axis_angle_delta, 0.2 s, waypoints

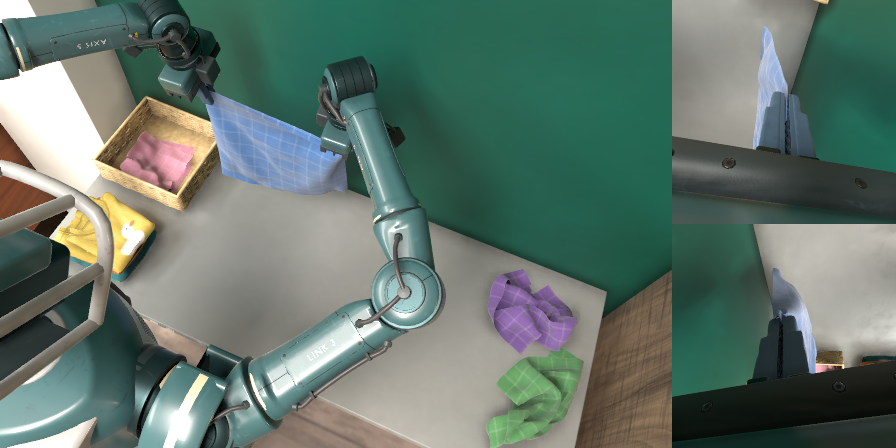R 542 -216 1138, 21 7 -98, -98 -4 -21, 2. L 536 46 1145, 21 -6 -98, 98 1 21, 2. Base. Camera -14 -397 1911, 46 15 -88, 39 -92 5

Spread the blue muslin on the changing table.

right position: 0.0 -0.2 0.0; rotation: -0.91 0.13 -0.39 0.4; gripper: 0.0
left position: 0.0 0.1 0.0; rotation: -0.74 -0.13 -0.66 0.1; gripper: 0.5
base: 0.0 0.0 0.0
